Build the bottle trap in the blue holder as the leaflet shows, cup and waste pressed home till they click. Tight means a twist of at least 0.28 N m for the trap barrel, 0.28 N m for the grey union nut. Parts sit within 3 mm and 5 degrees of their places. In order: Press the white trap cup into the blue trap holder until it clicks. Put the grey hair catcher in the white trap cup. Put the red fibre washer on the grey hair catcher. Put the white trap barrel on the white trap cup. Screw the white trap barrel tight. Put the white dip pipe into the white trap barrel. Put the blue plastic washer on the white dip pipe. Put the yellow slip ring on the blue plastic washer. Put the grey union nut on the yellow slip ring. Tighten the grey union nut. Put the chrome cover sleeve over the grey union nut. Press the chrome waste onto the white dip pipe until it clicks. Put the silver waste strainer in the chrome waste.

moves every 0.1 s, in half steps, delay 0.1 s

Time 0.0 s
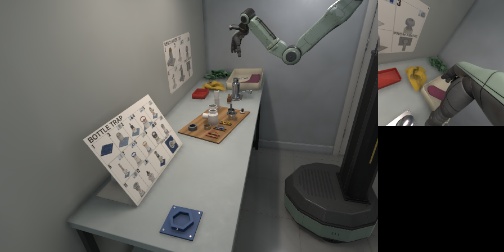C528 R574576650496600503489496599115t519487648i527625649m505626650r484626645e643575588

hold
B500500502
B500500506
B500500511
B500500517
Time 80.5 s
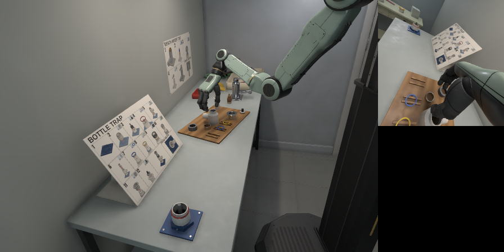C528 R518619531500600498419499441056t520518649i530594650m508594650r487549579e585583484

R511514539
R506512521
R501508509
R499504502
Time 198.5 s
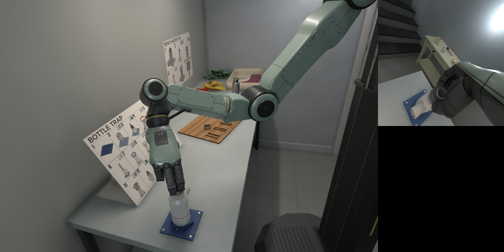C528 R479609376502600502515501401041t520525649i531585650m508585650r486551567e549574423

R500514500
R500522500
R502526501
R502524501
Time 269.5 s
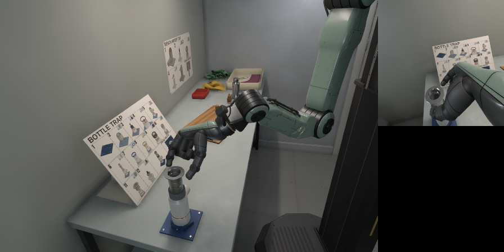C528 R484598380451572452431502572043t519513649i519599650m508552589r487548579e601598428

R506480506
R503490503
hold
hold
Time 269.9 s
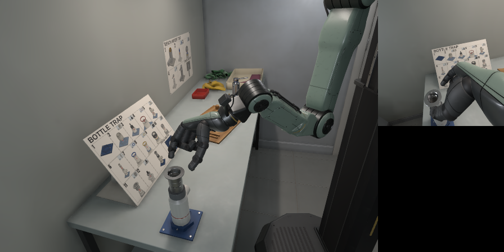C528 R486593382451572452431502572043t519513649i519599650m508552589r487548579e600598428

hold
R498494520t500504500i500497500
R497490543500502500500t500508500i500493500
R498494566501506498500t500510500i500490500
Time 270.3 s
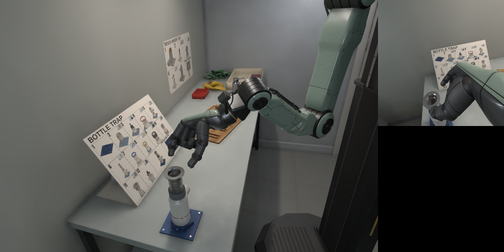C528 R485592385451572452431501572040t519515649i519597650m508552589r487548579e601598428

R498500587500512500500t500511500i500489500
R500508599500516500500t500510500i500490500
R502512606500518500500t500508500i500495500
R506514607500518500500t501502500i501496500
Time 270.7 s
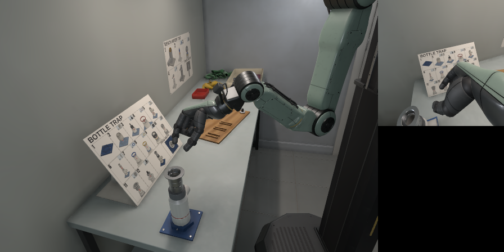C528 R485593405447573456438502578021t519528649i520584650m508552589r487548579e604599432

R508514607502520501500t500498500i500499500
R512516607503522499500t501504499i501493499m500500499r500500499
R517518604503522499500t500501500i500498500m499500501r500500501
R519518605502522501500t500502500i500498500m499500501
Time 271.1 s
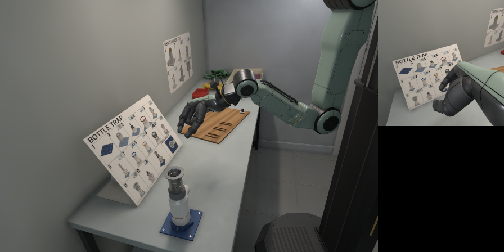C528 R487596429442573464450502587015t520531648i521579650m508552589r487548579e611600436

R522520603502522501500t501507499i501493499m500500498r500500498
R526520603502524501500t500501500i500501500m500501500r500500499
R531522602503526499500r500500501
R533522601503526499500m500500502
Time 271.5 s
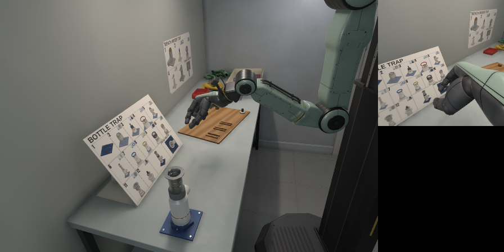C528 R492600453437573475465502594012t520534648i521578650m508553589r487548578e618600437

R536522599502524501500r500500501
R540522599502524501500
R543524597503526499500t500499500
R546524594503526499500
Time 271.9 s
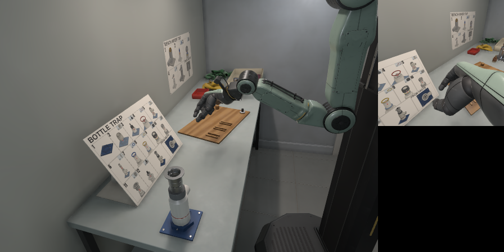C528 R500605475433573486482502598015t520532648i521580650m508552590r487548580e624600435

R550524593503526499500
R553524590503526499500
R556524589501526498500
R558526588501526498500
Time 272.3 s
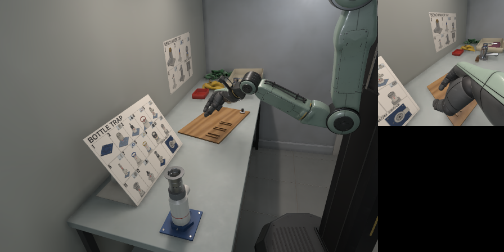C528 R512610496432574499501502600016t520532648i521580650m508552590r487548580e627599432

R561526586503526499500
R563526585503526499500
R564526581503526499500
R568526578503524499500
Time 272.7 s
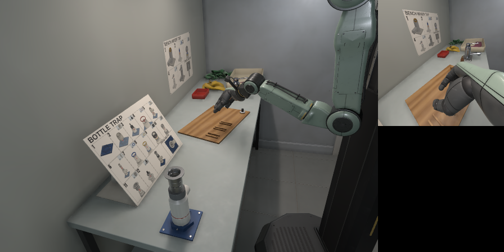C528 R525616516434574512519502598016t520532648i521580650m508552590r487548580e627599429

R571526579501524498500
R572526577501524498500
R573526575503522499500
R576530572503522499500
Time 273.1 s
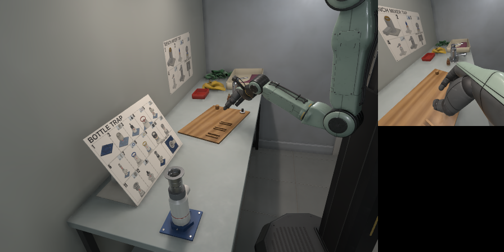C528 R541622534437574522535502594016t520532648i521580650m508552590r487548580e625599427

R578530571501522498500
R578530571501522498500
R577530568501520498500
R571530562501518498500
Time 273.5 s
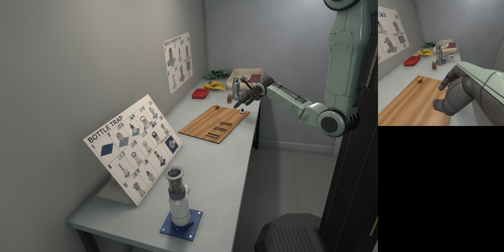C528 R559628550441574532549501587016t520532648i521580650m508552590r487548580e621599427

R561528553501514498500
R546526542503510499500
R530522531503506499500
R515516519501504498500
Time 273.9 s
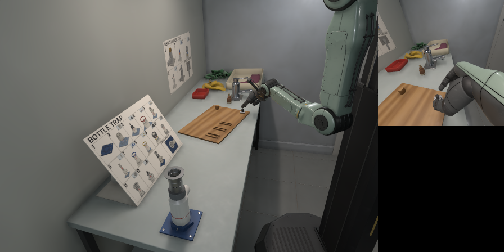C528 R571634561444574537556501583016t520532648i521580650m508552590r487548580e618600431

R505510510
R501506504
R499502502
hold
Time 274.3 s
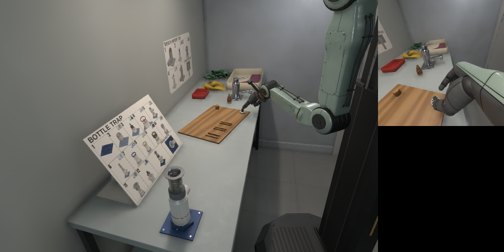C528 R573636563445575538557501582016t520532648i521580650m508552590r487548580e617600433

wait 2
R484516512
R471532520501500498500
R479534514
R494526505
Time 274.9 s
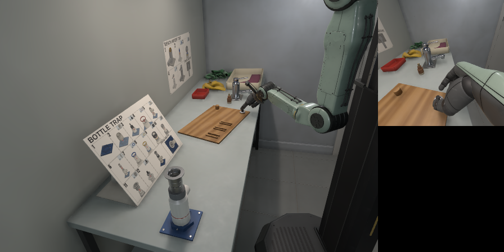C528 R569640565445575538557500582016t520532648i521580650m508552590r487548580e616600436

R501516498
R501506498
hold
hold
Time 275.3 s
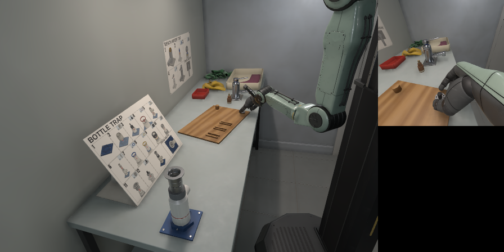C528 R569644566446575538557500582016t520532648i521580650m508552590r487548580e616600437

R508488496
R516474490
R517470486
R514472488
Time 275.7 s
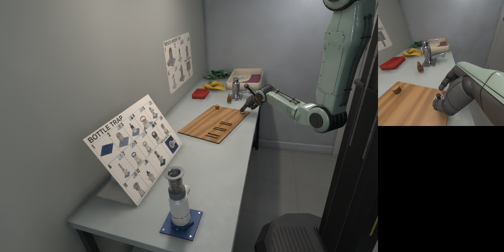C528 R570641565446575538557500582016t520532648i521580650m508552590r487548580e616600435

R511480493
R505490497
hold
R500498500
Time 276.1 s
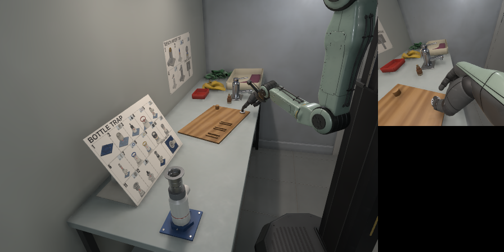C528 R572637563446575538557500582016t520532648i521580650m508552590r487548580e617600433

hold
R500498500
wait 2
R486516510502498501500
R473532519
